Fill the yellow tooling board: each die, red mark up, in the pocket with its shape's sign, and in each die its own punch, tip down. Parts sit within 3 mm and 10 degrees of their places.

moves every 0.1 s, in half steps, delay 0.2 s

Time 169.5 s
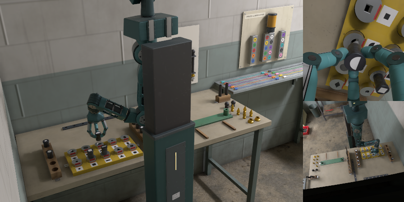C525 R419724630500600500527500404023t500482652i519511652m484509651e483693621

R497510500t501526485i470479479
R500512500t501526485i470479479
R503514500t501526485i470479479
R503518500t501526485i471479479
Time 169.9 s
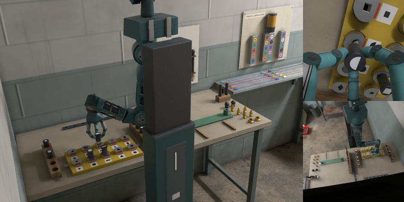C525 R418726630502600500521500402023t500482652i519511652m484509651e481693621

R500520500t501526485i471479479
R500512500t501526485i471479479
Rt501526485i471479479
R500500500t501526485i471479479
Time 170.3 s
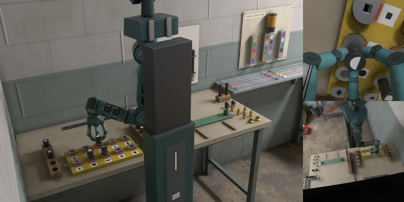C525 R418730630502600500522500402023t500482652i519511652m484509651e483693621

R500498500t501526485i471479479
R500500500t501521489i476483485m523487486
R500502500t500508497i490493496m509495496
R500506500t500499500i500500501m499500500
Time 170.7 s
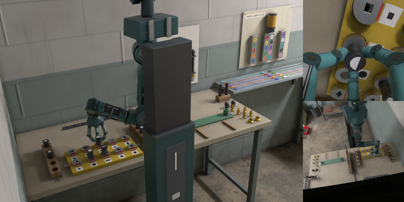C525 R418731630502600500522500402023t500482652i519511652m484509651e483693621

Rt500499500i501500500
Rt500498499i501501499m499501499
Rt500498499i501501499m499501499
Rt500494500i504502500m495503500
